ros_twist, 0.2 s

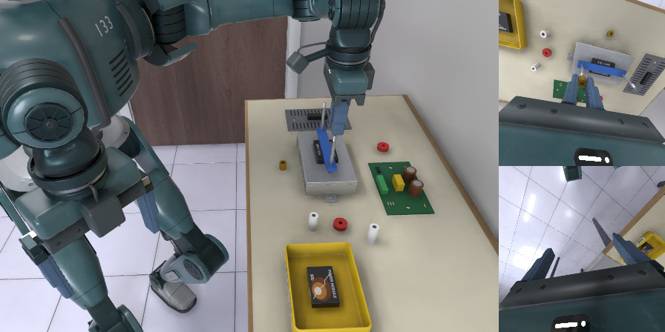R 391 -144 946, 0 0 -100, 0 100 0, 110. L 434 291 915, 0 -1 -100, -68 73 -1, 15. Base. Camera 710 -232 1325, -52 54 -66, 74 67 -3

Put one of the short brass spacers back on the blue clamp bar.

right_twist: {linear: {x: 0.000, y: 0.000, z: 0.000}, angular: {x: 0.00, y: 0.00, z: 0.00}}
right_gripper: {position: 0.110}
left_twist: {linear: {x: -0.001, y: 0.003, z: -0.003}, angular: {x: 0.00, y: 0.00, z: 0.00}}
left_gripper: {position: 0.009}
cmd_vel: {linear: {x: 0.000, y: 0.000}, angular: {z: 0.00}}
